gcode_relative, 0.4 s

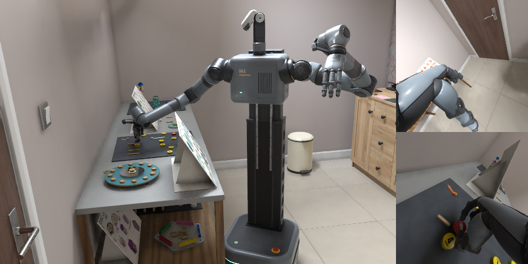R 114 -757 34, 0 0 -100, -81 -58 0, 13, tips 17 26 108, 26 65 110, 6 44 71, -13 40 64. L 476 374 451, 0 0 -100, -100 0 0, 96, tips 17 13 122, 29 -106 123, 6 -107 125, -18 -107 121. Base. Camera 1896 460 736, -87 -39 -30, -39 92 -5

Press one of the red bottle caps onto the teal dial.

T1 G91 G1 X101.7 Y21.7 Z16.0 A-0.1 B-0.2 C13.1 S0.0
T1 M100 (thumb) 0.1 3.1 -0.2
T1 M100 (index) -1.0 -2.7 -1.1
T1 M100 (middle) 0.0 0.1 -1.5
T1 M100 (ring) -0.1 0.4 -0.9
